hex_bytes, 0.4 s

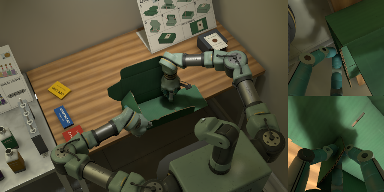R 71 1420 1054, 4 100 -6, -86 0 -51, 0, tips 0 -5 145, 4 7 146, -5 6 145. L -60 1409 878, 22 89 39, -61 -18 77, 75, tips 0 120 120, 7 -4 147, -7 -3 146. Base. Camera 2262, -3 80 60, 100 4 0

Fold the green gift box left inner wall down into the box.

7D57FB7BC800813800B298008008008008008008008008007E57E084187090C7A896B8007F48078008008008187E3804800800800
